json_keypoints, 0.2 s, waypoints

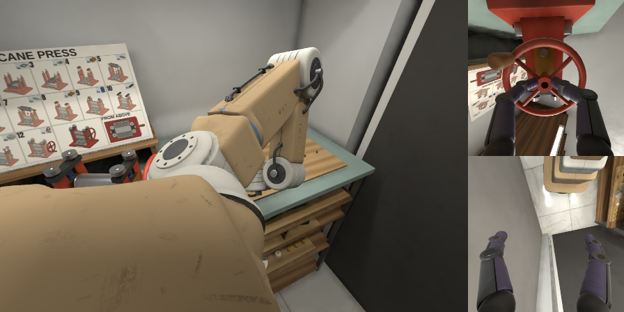R 347 -215 298, 0 0 -100, 0 100 0, 126, tips 0 -74 146, 0 74 147. L -70 473 128, -98 16 -11, -16 -99 0, 18, tips 0 15 145, 0 -19 145. Base. Head 80 36. Camera 46 88 479, 14 79 -59, 99 -17 0
{"right": {"points": [347.1, -215.6, 418.1, 347.0, -288.5, 298.0, 347.0, -142.4, 298.2], "thumb": [0.0, -74.4, 146.1], "index": [0.0, 73.7, 146.7]}, "left": {"points": [47.7, 453.5, 140.7, -73.1, 453.8, 127.6, -66.9, 491.6, 127.6], "thumb": [0.0, 15.4, 144.6], "index": [0.0, -19.5, 145.0]}, "base": [0.0, 0.0, 0.000], "head": [1.399, 0.632]}

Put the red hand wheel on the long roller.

{"right": {"points": [346.9, -215.6, 417.6, 346.9, -288.4, 297.4, 346.9, -142.3, 297.7]}, "left": {"points": [36.2, 454.0, 141.8, -83.3, 462.2, 127.7, -79.2, 486.3, 127.7], "thumb": [0.0, -10.3, 131.1], "index": [0.0, 22.3, 118.3]}}
